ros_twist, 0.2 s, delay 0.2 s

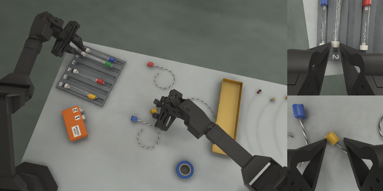R 442 74 833, 16 43 -89, 97 -24 5, 36. L 619 421 870, -4 -44 -90, -97 22 -7, 17. Camera 130 64 1785, 36 7 -93, 19 -98 0

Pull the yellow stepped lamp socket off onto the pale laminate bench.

right_twist: {linear: {x: -0.014, y: -0.044, z: 0.003}, angular: {x: -0.12, y: -0.13, z: 0.01}}
right_gripper: {position: 0.036}
left_twist: {linear: {x: -0.007, y: 0.002, z: -0.052}, angular: {x: 0.01, y: 0.02, z: -0.01}}
left_gripper: {position: 0.007}
